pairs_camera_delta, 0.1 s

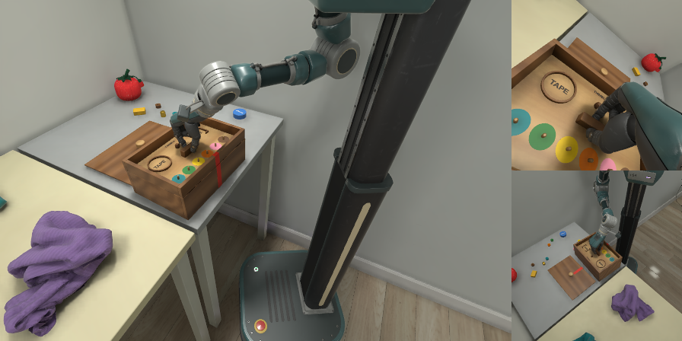R -181 -64 728, -3 75 66, -88 -34 34, 3, tips 15 34 124, 16 59 126, 6 45 63, -10 43 56, -22 41 51. Base. Camera 550, 3 -74 -67

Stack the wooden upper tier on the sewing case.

position x=+0 y=+1 z=+1 grip=+1 thumb thumb_x=+0 thumb_y=-1 thumb_z=+0 index index_x=+0 index_y=+1 index_z=+0 middle middle_x=+0 middle_y=+0 middle_z=+0 ring ring_x=+0 ring_y=+0 ring_z=+0 little little_x=+1 little_y=-1 little_z=+1 | base forward=+0 left=+0 turn_left=+0.0
